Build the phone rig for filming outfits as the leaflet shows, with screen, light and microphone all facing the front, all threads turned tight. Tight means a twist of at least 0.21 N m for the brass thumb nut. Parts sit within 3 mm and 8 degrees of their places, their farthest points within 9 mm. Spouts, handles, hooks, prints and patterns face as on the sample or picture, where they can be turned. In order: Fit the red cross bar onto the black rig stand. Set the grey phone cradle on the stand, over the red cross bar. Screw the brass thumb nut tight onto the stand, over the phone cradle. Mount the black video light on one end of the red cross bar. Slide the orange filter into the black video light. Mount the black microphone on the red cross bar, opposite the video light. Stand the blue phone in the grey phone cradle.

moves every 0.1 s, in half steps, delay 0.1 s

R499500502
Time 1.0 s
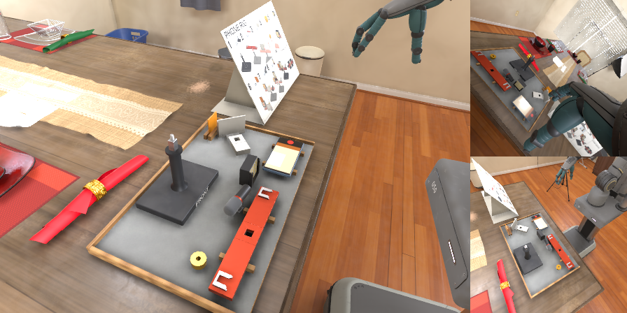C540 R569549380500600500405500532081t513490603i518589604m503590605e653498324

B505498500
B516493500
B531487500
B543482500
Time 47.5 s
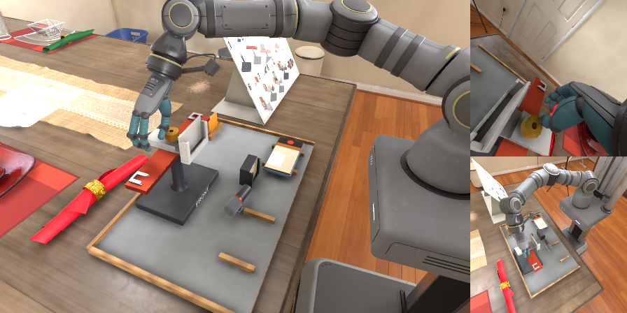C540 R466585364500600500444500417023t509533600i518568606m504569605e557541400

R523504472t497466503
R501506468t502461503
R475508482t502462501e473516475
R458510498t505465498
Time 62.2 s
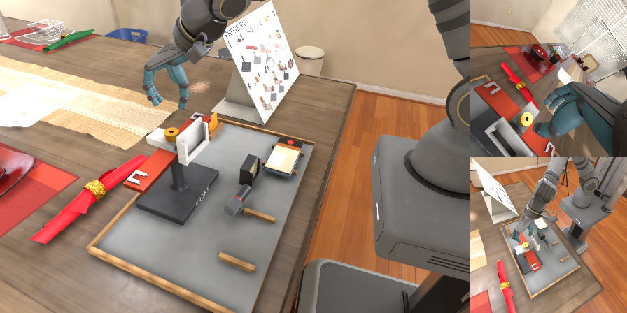C540 R477568367500600500406500534039t513514604i518564606m503565605e576505380

B474503500
hold
hold
hold
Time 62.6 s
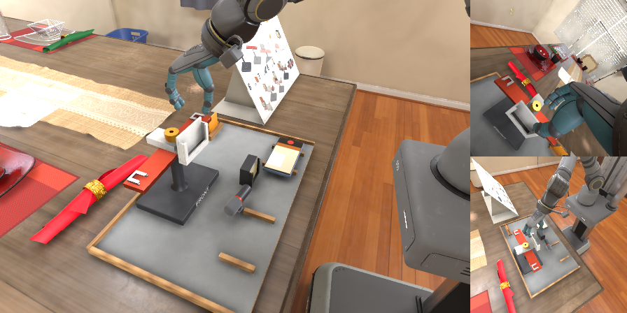C540 R482567365500600500406500534039t513514604i518564606m503565605e582505377

hold
hold
hold
hold
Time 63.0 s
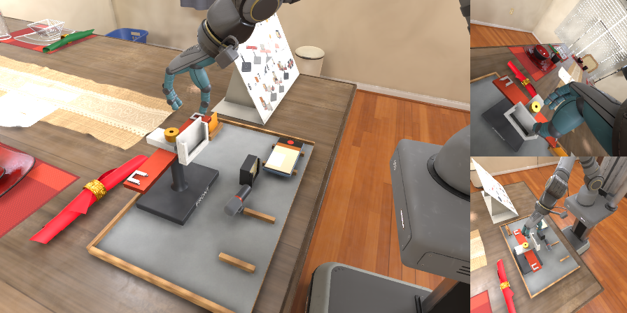C540 R481567365500600500406500534039t513514604i518564606m503565605e582505377

R516502508t500497500i500504500m500503500
R537504516500502500500t500491500i500509500m500509500
R568508529t500492500
R593512538500504500500
R605514545500504500500
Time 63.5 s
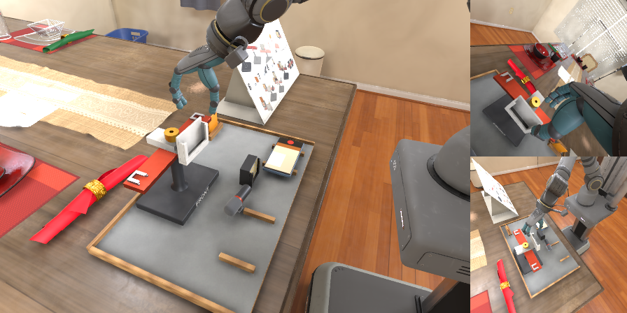C540 R488568368500600500406500535053t513507604i518572606m503573605e590500376

R605520545
R591542537499504497500e564470464
R572568531499504497500e535484474
R549598522e498498493
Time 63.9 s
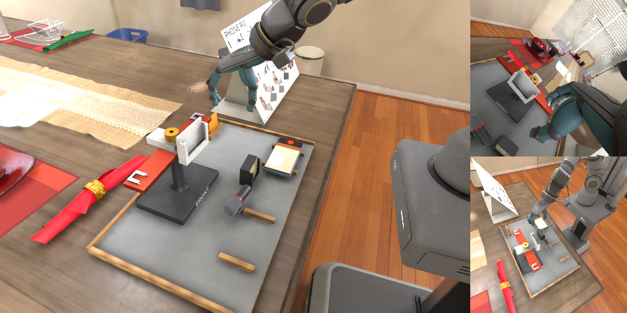C540 R504572375499600500407499536055t513505604i518573606m503574605e602494370

R532618516500502500500e468510507
R519628507e446520519
R512624502
R506602500
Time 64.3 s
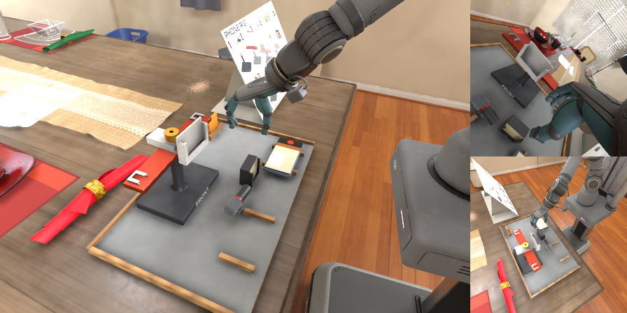C540 R510591377500600500407500538056t513505604i518573606m503574605e596497372

R503574499
R500544500
R500522500500500500500
R499510502
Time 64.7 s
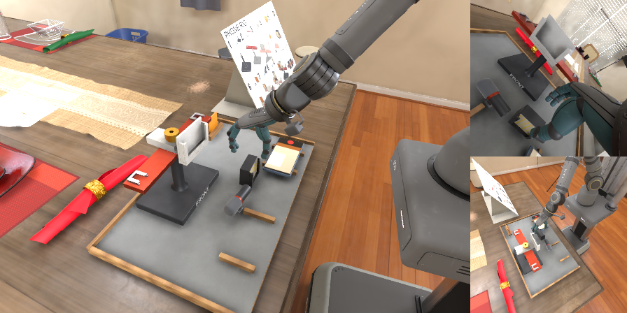C540 R510603377500600500407500538056t513505604i518573606m503574605e590500375

R499502502
hold
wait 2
R499516502t500506500i500496500m501495500
R499534504
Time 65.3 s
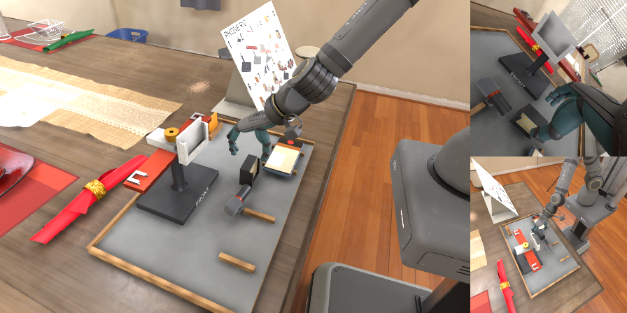C540 R510604377500600500407500538055t513505604i518573606m503574605e590501376

R499556504t500506500m500495500
R499566502t500505500i500496500m500495500
R499566502t500504500i500496500m500495500
R499556502t500504500i500495500m500495500
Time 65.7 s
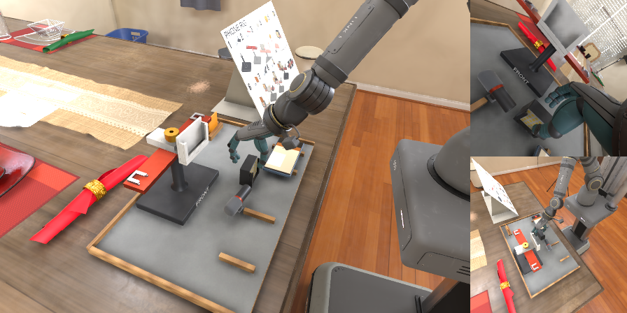C540 R510613377500600500407500538043t513512604i518568606m503567605e585507383

R499536502t500504500i500495500m500495500
Rt500504500i500494500m500495500
Rt500504500i500494500m500495500
Rt500504500i500494500m500495500
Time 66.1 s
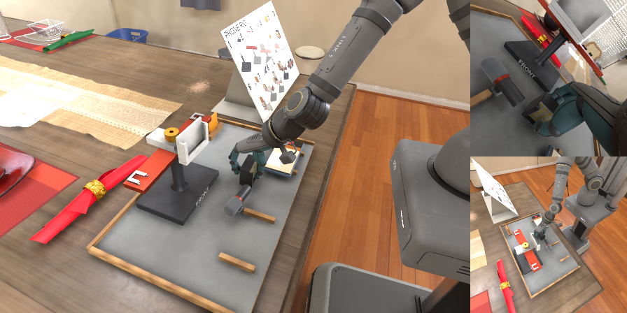C540 R510618377500600500407500538032t513517604i518562606m504561605e582511386

Rt500504500i500494500m500495500
Rt500504500i500493500m500495500
Rt500504500i500494500m500495500
Rt499500500m500494500
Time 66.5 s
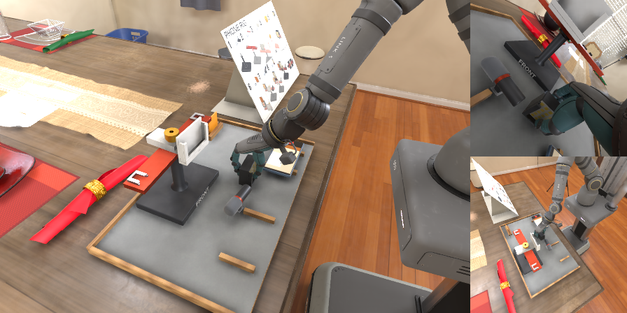C540 R510619377500600500407500538022t513520605i518555606m504555606e582511386

Rt500505499i499495499m500498499
R500500500t501515496i499490497m500497498
Rt502525492i499485494m500495497
Rt503527490i499483493m500493497
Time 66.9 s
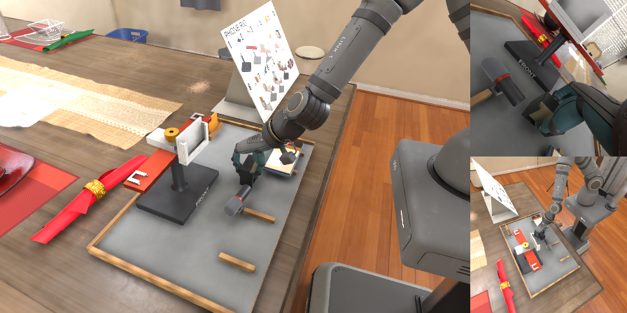C540 R510619377500600500407500538019t513521604i518553606m504554605e582511386

Rt503527491i499482493m500491497
hold
R500488500
R500472500t503526490
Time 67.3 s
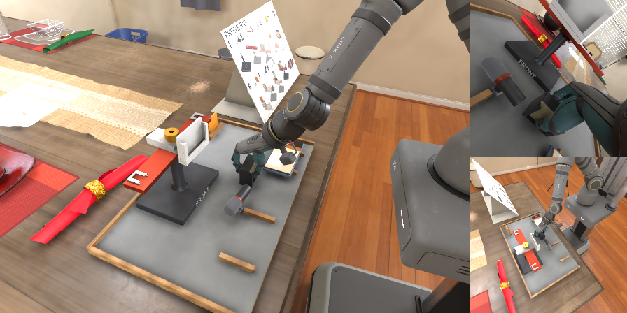C540 R510619377500600500407500538018t512522605i517552606m503553605e583510386

R498442493
R495412483
R488390464500502500500
R481382442
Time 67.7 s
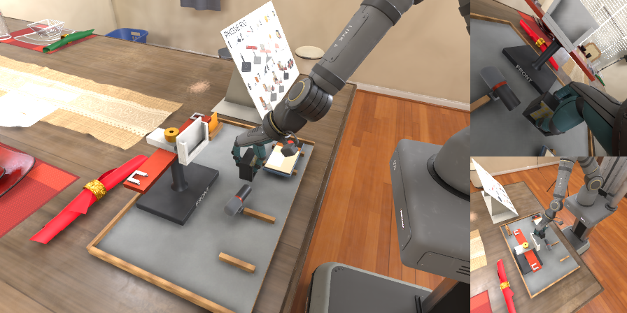C540 R510609376500600500407500538018t512522604i517553606m503553606e588502377

R473384422498504499500
R465392409498504499500
R451402406498504499500e504492478
R435408410498504499500e478508496
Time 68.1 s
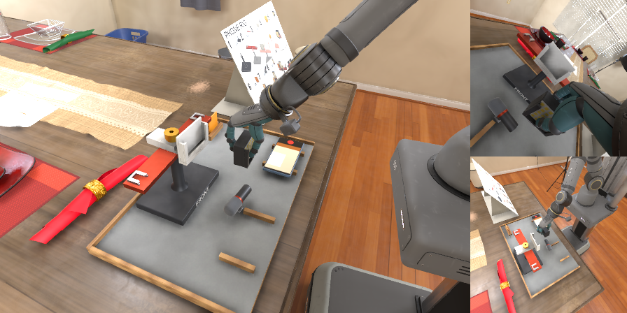C540 R505590364500600500408500540018t512522604i517553606m503553606e592497367

R418412421498504499500e454522511
R402416436498504499500
R389422449497504501500
R379430458497504501500
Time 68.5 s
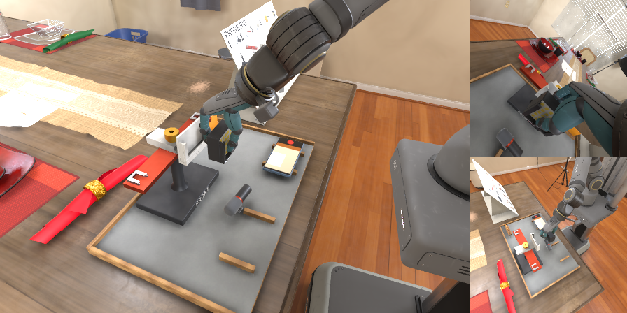C540 R491576351500600500409500542018t512522604i517553606m503553606e583502369

R379450464
R383478470499504502500
R400518476
R425558483
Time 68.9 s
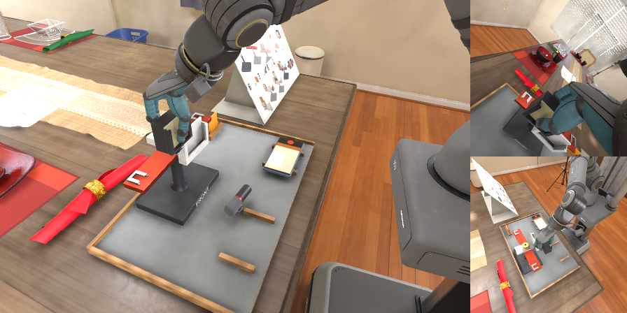C540 R472569345500600499410501543018t512522604i517553606m503553606e567513366

R452576491499502502500
R474572497
R489552500e483526500
R497530501e492514505
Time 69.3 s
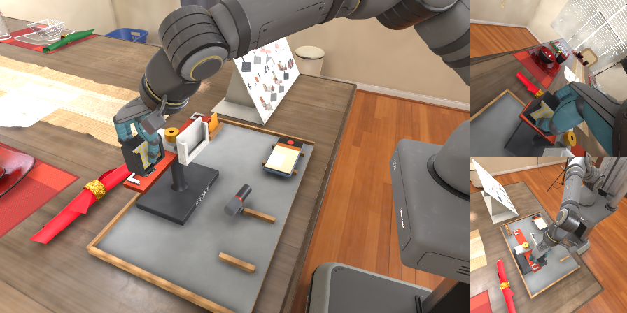C540 R464580343500600499410501544018t512522604i517553606m503553606e561521363

R501514503
hold
hold
hold
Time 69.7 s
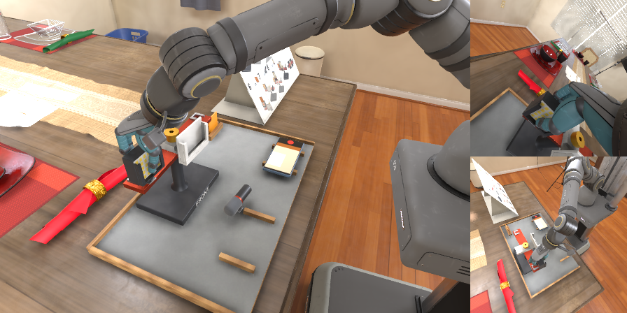C540 R464583343500600498410500544018t512522604i517553606m503553606e560522364

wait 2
R499500502502498501500
R499504502502496501500
R499508502504494501500
R499510502503492503500
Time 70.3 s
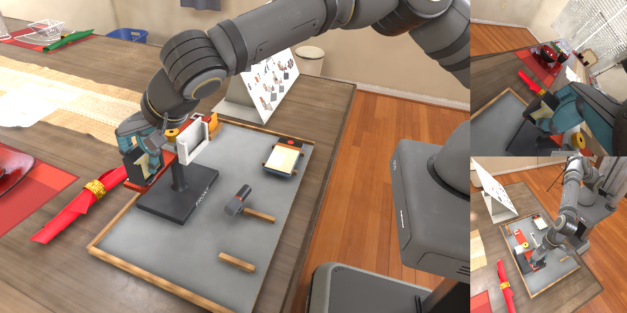C540 R463584343499600500410500543018t512522604i517553606m503553606e560522364

R497508503503492503500
R493506506502494505500
R489504507502496505500
R486502508502498505500
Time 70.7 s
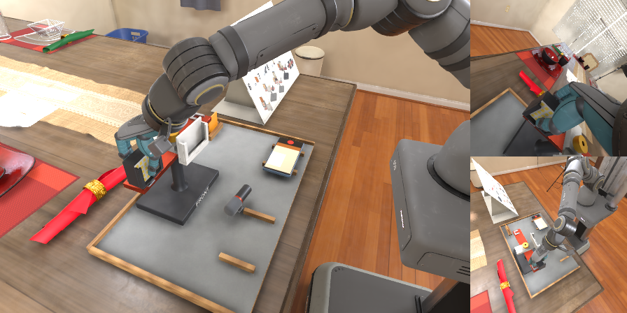C540 R462585344497600501408497539018t512522604i517553606m503553606e560522365

R482502508
R479502510501500504500
R476502513
R474502514
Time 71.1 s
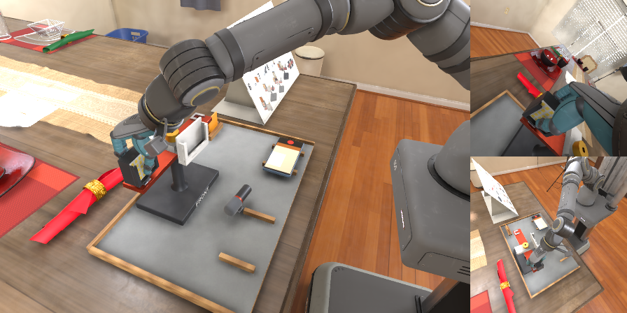C540 R459585345495600502408495539018t512521604i517551606m503552605e559524364

R474502514
R476502514
R481502510
hold
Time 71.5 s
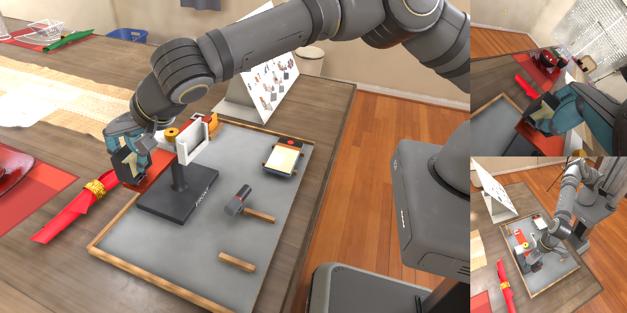C540 R456585346495600502408495539018t512520604i517550605m503551605e557527363

hold
hold
R499502502501500498500t502528491i500486494m501495497
R506502500499500496500
hold
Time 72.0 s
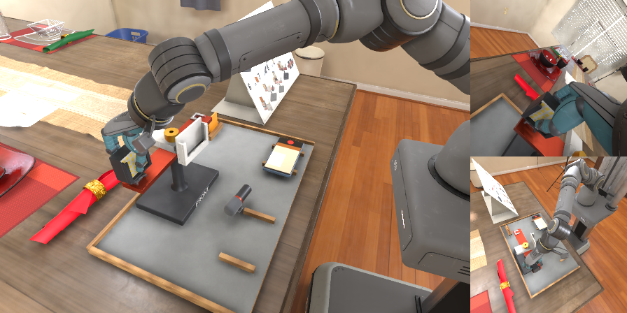C540 R457585346496600502408496539018t512520604i517550605m503551605e557527363

R504500501
hold
Ri500483493m500492497
hold
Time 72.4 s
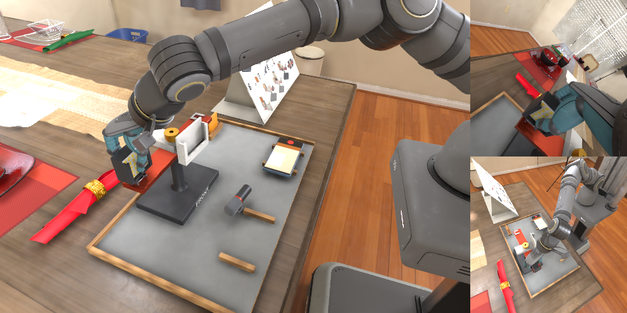C540 R457585346497600501408497539018t512521604i518552606m504553605e557527363

hold
Rt501514496i498492497m500496498
R500498500t500501500i498500500m500500499
Rt500499500i499501500m500501500
R499496502t500499500i499502500m500502500
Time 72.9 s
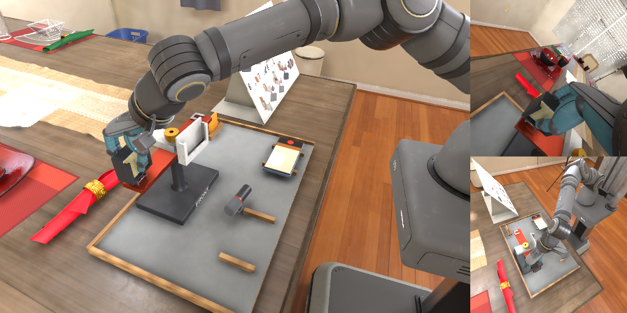C540 R457585346497600501408497539021t512520605i519553606m504554605e557527363

R499482502t500499500i500502500m500502500
R499462502t500498500i500503500m500503500
R501442503t500493500i500510500m500508500
R502432505t501490499i500512499m500511500
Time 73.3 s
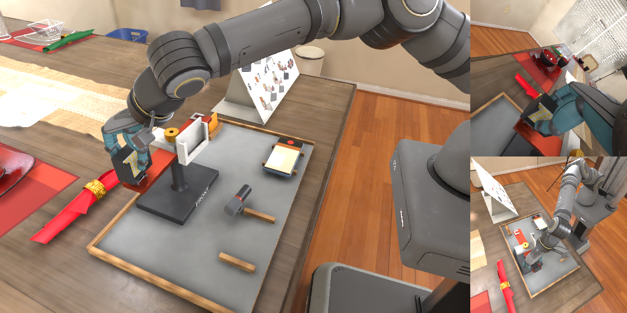C540 R457582346497600501408497539026t512517605i518556606m504556605e558525363

R508442520t501494500
R515460540t501499500
R524484573499500497500e529476549
R534502600i499500500e536474564
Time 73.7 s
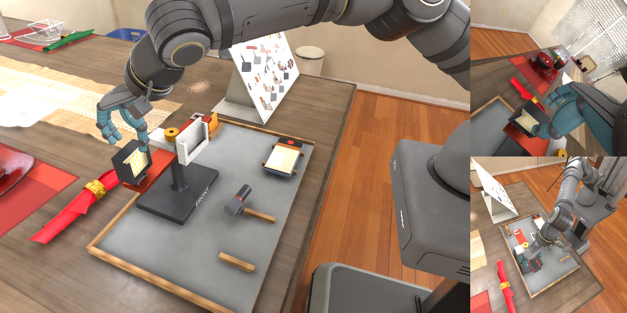C540 R458573349497600501408497539043t513511604i518566605m504566605e561521366

R541518620497500497500e543476573
R545524627e546478572
R546530630497502497500e545484568
R546532632499502496500e544492565
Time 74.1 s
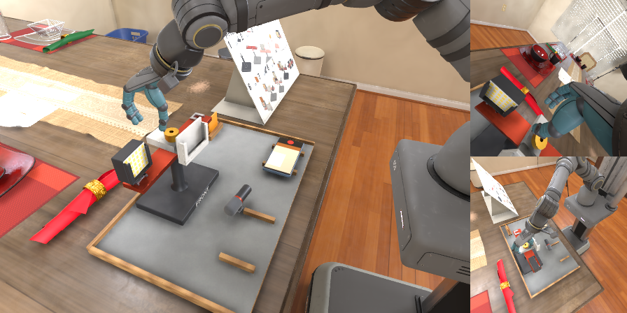C540 R465576368498600500408498539042t513512605i517566605m504567605e568518377

R546532632
R546532632499500496500
R546532632
R546532632499502497500
